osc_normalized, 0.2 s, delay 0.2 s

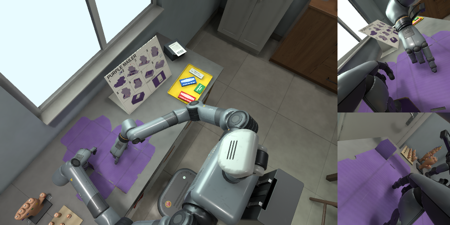R 534 90 16, 11 4 -99, 0 100 4, 69, tips 17 -13 121, 28 100 125, 6 44 75, -13 40 67. L 631 207 75, 3 -11 -99, -30 95 -12, 32, tips 17 -13 110, 27 -80 111, 6 -44 75, -13 -40 67. Camera 189 248 1232, 19 -40 -90, -83 -55 6

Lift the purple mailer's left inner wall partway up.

[0.000, 0.000, 0.000, 0.000, 0.000, 0.000, -0.11, 0.000, -0.006, -0.004, 0.000, 0.000, 0.000, 0.000, 0.000, 0.000, 0.000, 0.000, 0.000, -0.154, 0.289, 0.003, -0.005, 0.007, -0.185, 0.32, 0.000, 0.000, 0.000, 0.000, 0.000, 0.000, 0.000, 0.000, 0.000, 0.000, 0.000, 0.000]
